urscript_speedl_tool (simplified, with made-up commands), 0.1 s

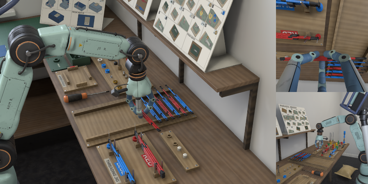R -21 845 1211, 4 100 2, 6 -2 100, 18, tips 0 -16 146, 13 6 145, -18 10 147. Base. Camera 952, -2 53 85, 100 4 0

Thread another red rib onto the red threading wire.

speedl(in_tool([-0.044, -0.219, 0.005, -0.01, -0.04, 0.12]), a=5)
rq_move(248)
set_thumb([0.000, 0.000, 0.000])
set_index([0.000, 0.000, 0.000])
set_middle([0.000, 0.000, 0.000])
set_base([0.000, 0.000, 0.00])
